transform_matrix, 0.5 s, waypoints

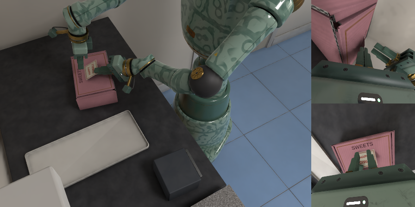R 571 -91 133, 16 -3 -99, -18 -98 0, 22. L 517 -56 99, 76 -57 -31, 34 -5 94, 0. Base. Camera 640 691 880, -26 -53 -81, -90 44 0
right matrix: 0.970 -0.183 0.161 0.571 -0.181 -0.983 -0.030 -0.091 0.164 0.000 -0.987 0.133; gripper: 0.022
left matrix: 0.547 0.345 0.763 0.517 0.823 -0.053 -0.566 -0.056 -0.155 0.937 -0.313 0.099; gripper: 0.000
base: 0.000 0.000 0.000

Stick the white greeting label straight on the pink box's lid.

right matrix: 0.972 -0.174 0.160 0.564 -0.172 -0.985 -0.028 -0.090 0.163 0.000 -0.987 0.088; gripper: 0.015
left matrix: 0.547 0.344 0.763 0.517 0.823 -0.053 -0.566 -0.055 -0.155 0.937 -0.312 0.091
